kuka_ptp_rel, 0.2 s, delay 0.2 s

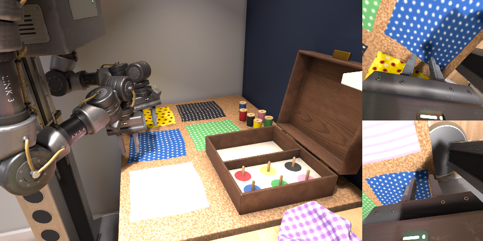R joints -10 8 -54 120 -15 -108 150, 190 -31 41, 2 0 -100, -99 -14 -2, 33. L joints -28 -6 -8 128 -16 -95 -42, 242 148 38, 9 -14 -99, -87 -49 -1, 34. Torso joints 835. Camera 346 -706 461, 2 90 -44, 100 -5 -6

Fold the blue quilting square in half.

R: PTP_REL {A1 0.02, A2 -0.02, A3 -0.39, A4 -0.99, A5 -0.02, A6 0.68, A7 0.50}
L: PTP_REL {A1 -2.45, A2 2.59, A3 -2.17, A4 0.53, A5 -2.56, A6 1.35, A7 -0.99}
L: GRIP(32.6)
